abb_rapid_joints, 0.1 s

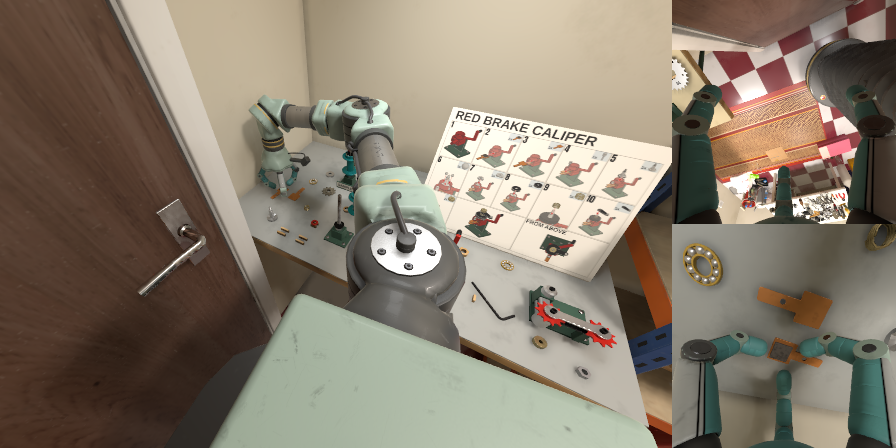R joints 85 73 -93 69 -119 99 76, 450 -605 6, 0 0 -100, 35 94 0, 39, tips 0 -28 132, 24 14 132, -24 14 132. L joints -11 119 29 123 -91 106 -81, 327 358 243, 0 0 -100, 0 -100 0, 142, tips 0 82 147, 71 -41 147, -71 -41 147. Torso joints 318. Base. Head -68 46. Camera 54 -76 504, 26 -65 -72, -93 -37 0
T_ROB_R: MoveAbsJ [85.1,73.0,-92.8,69.2,-118.9,99.2,76.5], vmax, fine, tool0;
T_ROB_R: g_MoveTo 39.2;
T_ROB_R: Set_thumb [0.0,-28.4,131.9];
T_ROB_R: Set_index [23.5,13.6,131.7];
T_ROB_R: Set_middle [-23.6,13.6,131.7];
T_ROB_L: MoveAbsJ [-10.6,119.1,29.5,123.1,-90.9,105.9,-80.8], vmax, fine, tool0;
T_ROB_L: g_MoveTo 142.1;
T_ROB_L: Set_thumb [0.0,82.0,146.6];
T_ROB_L: Set_index [71.1,-41.1,146.5];
T_ROB_L: Set_middle [-71.1,-41.0,146.5];
Set_torso [318.4];
Set_base [0.0,0.0,0.0];
Set_head [-68.3,45.9];

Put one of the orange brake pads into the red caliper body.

T_ROB_R: MoveAbsJ [84.0,73.0,-92.6,69.1,-118.3,97.8,77.0], vmax, fine, tool0;
T_ROB_R: g_MoveTo 41.4;
T_ROB_R: Set_thumb [0.0,-28.6,132.2];
T_ROB_R: Set_index [25.0,14.4,132.3];
T_ROB_R: Set_middle [-25.0,14.4,132.3];
Set_base [0.1,0.0,0.0];
Set_head [-68.2,45.9];
